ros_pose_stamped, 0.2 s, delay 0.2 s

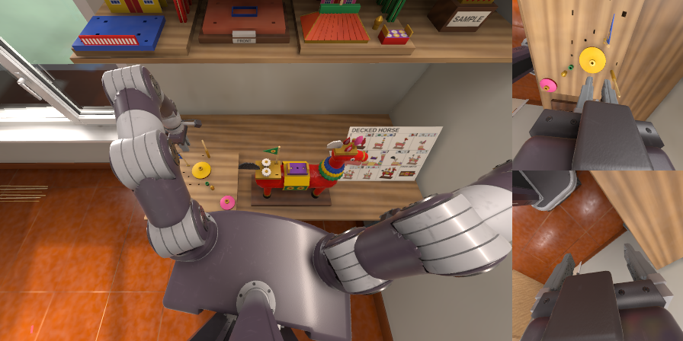R 218 -424 212, 2 -1 -100, 93 -36 2, 94. L 440 402 235, 0 0 -100, 98 17 0, 19. Base. Camera 5 10 962, 45 8 -89, 17 -99 0
right_pose: {position: {x: 0.2177, y: -0.4241, z: 0.2115}, orientation: {x: 0.824, y: 0.566, z: 0.004, w: 0.008}}
right_gripper: {position: 0.0940}
left_pose: {position: {x: 0.4402, y: 0.4019, z: 0.2355}, orientation: {x: 0.643, y: 0.766, z: 0.001, w: 0.000}}
left_gripper: {position: 0.0192}
base: {forward: 0.0000, left: 0.0000, turn_left: 0.000}

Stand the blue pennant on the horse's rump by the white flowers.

right_pose: {position: {x: 0.2177, y: -0.4233, z: 0.2117}, orientation: {x: 0.824, y: 0.566, z: 0.004, w: 0.008}}
left_pose: {position: {x: 0.4429, y: 0.4596, z: 0.1873}, orientation: {x: 0.645, y: 0.764, z: 0.004, w: 0.002}}
